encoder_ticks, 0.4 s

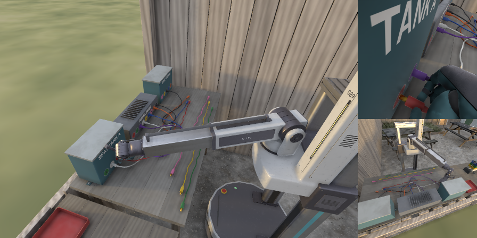R joints -18 82 295 -34 -79 127, 859 151 37, 37 12 -92, -8 -98 -17, 0, tips 18 36 103, 19 60 104, 7 33 70, -8 29 64, -17 31 56. Torso joints 662. Base. Camera 407 773 902, 15 -77 -62, -98 -21 2
1844,2982,295,1665,1153,3497,0,18,36,103,19,60,104,7,33,70,-8,29,64,-17,31,56,662,0,0,2048

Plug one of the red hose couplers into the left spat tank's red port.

1844,2981,298,1659,1166,3506,0,20,47,96,23,46,94,7,33,70,-8,28,62,-17,31,57,662,0,0,2048
